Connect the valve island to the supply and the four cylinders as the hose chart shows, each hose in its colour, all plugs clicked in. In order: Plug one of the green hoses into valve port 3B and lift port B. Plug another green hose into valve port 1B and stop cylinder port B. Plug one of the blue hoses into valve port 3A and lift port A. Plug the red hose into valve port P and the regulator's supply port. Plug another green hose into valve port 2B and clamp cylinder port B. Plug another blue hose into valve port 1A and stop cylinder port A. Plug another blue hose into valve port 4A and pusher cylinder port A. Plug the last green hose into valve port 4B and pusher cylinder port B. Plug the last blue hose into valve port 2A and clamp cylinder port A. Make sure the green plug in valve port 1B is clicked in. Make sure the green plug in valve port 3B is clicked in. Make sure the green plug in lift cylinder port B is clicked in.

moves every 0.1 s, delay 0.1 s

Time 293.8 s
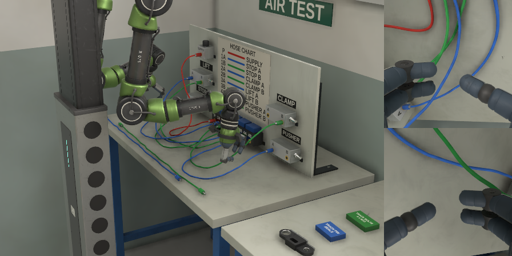C521 R535710720522590538556456570025t500479629i512520630m488520631e447656701 L452704857523596518403524497024t500521630i512480631m488480631e403656782

R474509512493516502500 L457512541497481505500
R474511512493517501500 L456512541496482504500
R472513511494517501500 L456512542496483503500
R471514511494517501500 L456512543496484503500
R470516511494516502500 L457512544495485503500
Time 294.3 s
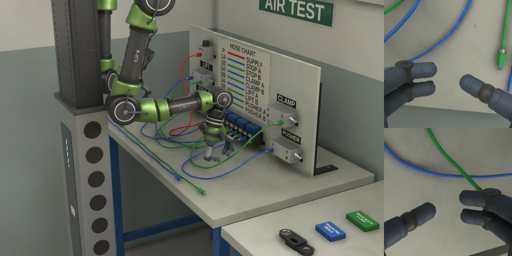C521 R524715725528594522573465558025t500479629i512520630m488520631e441653692 L433709874514598517406518470024t500521630i512480631m488480631e414658791

R470517511494515502500 L458511544495486503500
R474517510495512503500 L463509538496489502500
R478515508496510503500 L470507531498492501500
R484511505497506503500 L480504520
R490507503 L488502512
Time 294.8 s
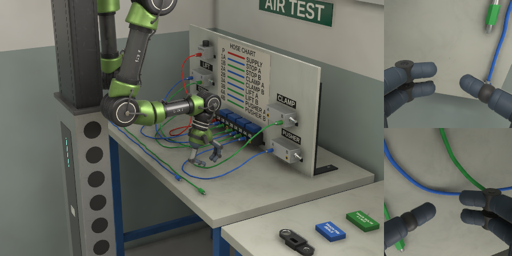C521 R512722730528596508585472545025t500479629i512520630m488520631e442652684 L416714891509599513413514453024t500521630i512480631m488480631e418659807

R495504501 L494500505
hold
hold
hold
hold
hold
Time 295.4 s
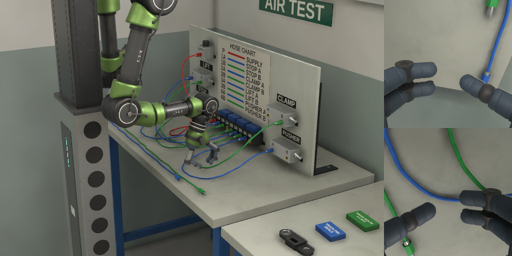C521 R511723730527596507585473545025t500479629i512520630m488520631e443652684 L415714893508599513413514452024t500521630i512480631m488480631e418659808

R501500499
R502500499
hold
hold
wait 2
B497493500
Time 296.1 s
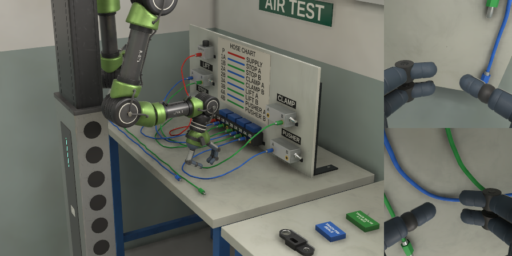C521 R512723730527596507585473545025t500479629i512520630m488520631e443653684 L415714893508599513413514452024t500521630i512480631m488480631e418659808

B491480500
L500498497501500500500 B485466500
B481458500
B480457500
B483464500
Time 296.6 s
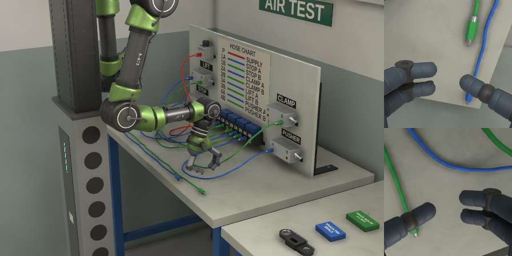C521 R513724708526596508585473545025t500479629i512520630m488520631e443652666 L416713870508599514413514453024t500521630i512480631m488480631e419659788

B489477500
hold
hold
hold
hold
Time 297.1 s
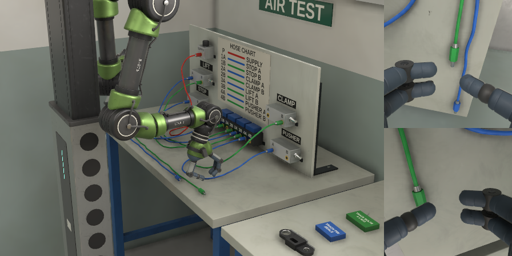C521 R513723706527596507585473545025t500479629i512520630m488520631e445653659 L416715869508599513413514452024t500521630i512480631m488480631e420659783

hold
hold
hold
L499500500
hold
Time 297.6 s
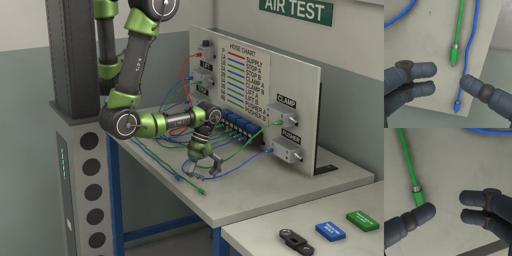C521 R514723704527596507585473545025t500479629i512520630m488520631e444653659 L416714867508599514413514453024t500521630i512480631m488480631e420659783

hold
hold
hold
R497502497500500501500 L499510498
R495504496499500502500 L499523498
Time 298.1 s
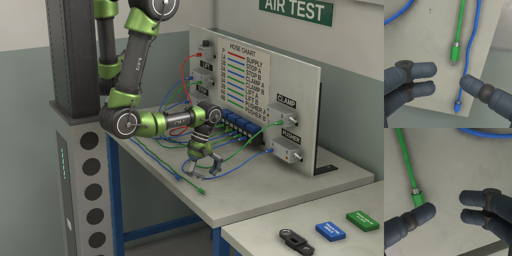C521 R513724705526596507585473545025t500479629i512520630m488520631e444653659 L416715868508599514413514453024t500521630i512480631m488480631e420659783

R493506495498500503500 L499533499
R493506496498499503500 L499534499
R493506496498499503500 L499531500
R493506496498500503500 L499527499
R493506495498500503500 L500520499
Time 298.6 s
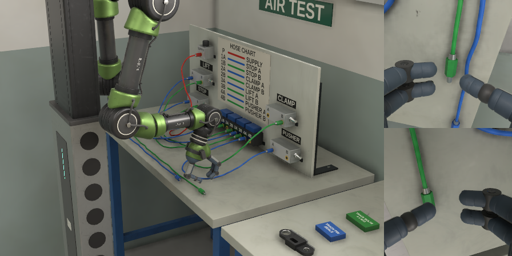C521 R510726703522597504586478546025t500479629i512520630m488520631e445653659 L416729868508599513413514453024t500521630i512480631m488480631e420659784

R493506495498500503500 L502513500
R493506495498499502500 L507507503
R493507496498500502500 L510503505
R494509496498500503500 L510502505
R495512497498500503500 L506502503
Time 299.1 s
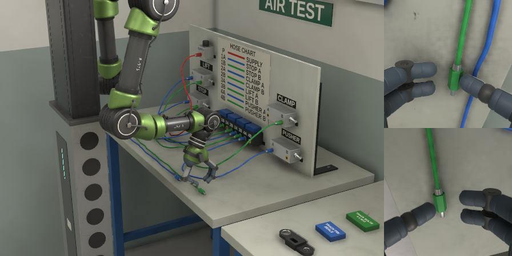C521 R507729702518598501587483547025t500479629i512520630m488520631e445653659 L419733869508599514413514453024t500521630i512480631m488480631e420658786

R497515498498499503500 L500504500
R498515499 L496505497
R499513499 L495506496
R500509499 L496505497
R500505499
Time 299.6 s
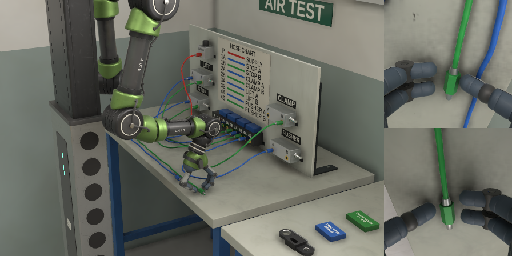C521 R506735701516599500587486548024t500479629i512520630m488520631e447654660 L418735869508599514413514453023t500520629i512480631m488480631e420658786

L499502499
Lt500502501
Rt500499502
Lt500503502
Rt500502502i500496500m500496500 Lt500498502i500504500m500504500
R501501500500501501500t500503501i500495500m500495500 L500499499499501502500t500497501i500505500m500505500
R501499500499501502500t500503501m500495500 L500498499498502504500t500496501i500505500m500505500
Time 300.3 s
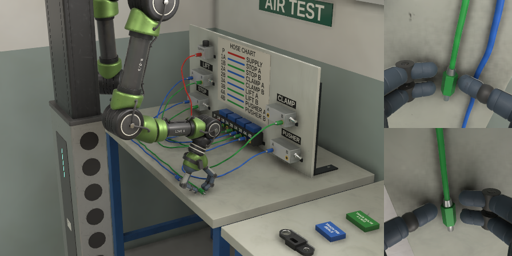C521 R506735701515599500587487548019t500482629i512518630m488518631e447654660 L418735869508599513413513453018t500518629i512483631m488482631e420658786

R501499500499501502500t500504501i500495500m500495500 L500498499498501504500t500496501i500505500m500505500
Rt500504501i500495500m500495500 Lt500495500i500505500m500505500
R500499499500500501500t500505500i500495500m500495500 L500499499499500501500t500495500i500505500m500505500
Rt500505500i500495500m500495500 Lt500495500i500505500m500501500
Rt500499500i500495500m500500499 Lt500497498i500503498m500502498
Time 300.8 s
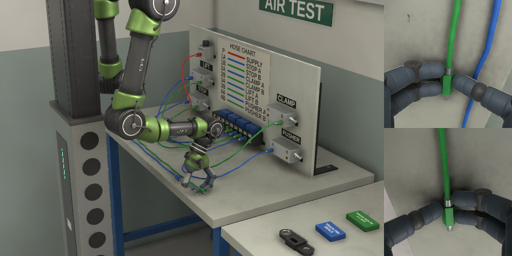C521 R507735701513599499587489547008t500487630i512511631m488512631e448654661 L418735869504599511412509453008t500513630i512488632m488487631e421658787

R500500499t500501499i500499500m500499499 Lt500490493i500508495m500508495
Rt500505497i500497498m500496498 Lt500484487i500513491m500514492
Lt500483486i500515490m500515491
Lt500484488
Lt500487492i500513492m500514492
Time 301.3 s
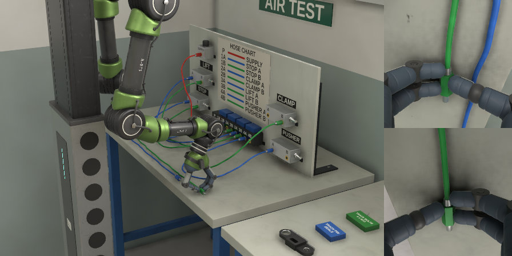C521 R507735701513599499587490547007t500487629i512510630m488512631e448654661 L418735869504599511412509453003t500509626i512489631m488487631e421658787

Rt500505497i500497498m500495498 Lt500491495i500510494m500512494
R500499499t500506497 L500498499m500511494
R499494499501500498500 L500493499
R500488499502500496500t500507497i500496498m500494497 L500487499
R504483500503500494500 L502479498501500501500
